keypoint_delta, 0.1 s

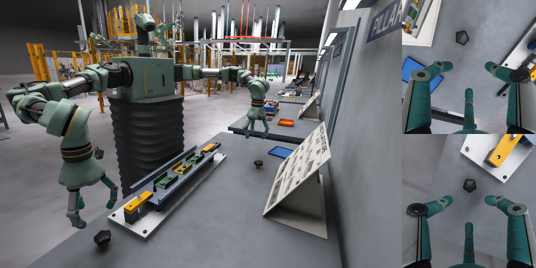R -279 348 404, 0 100 0, 88 0 -47, 69, tips 0 -43 147, 37 21 147, -37 22 146. L 277 331 941, 0 100 0, -89 0 -46, 69, tips 0 43 147, 37 -21 147, -37 -21 147. Base. Camera 492, 0 33 94, 100 -1 0

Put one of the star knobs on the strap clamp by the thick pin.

R500500499504501499496501503t500500500i500500500m499500500 L513550452521500481481500520t500501500i500500500m499500500 B500500500
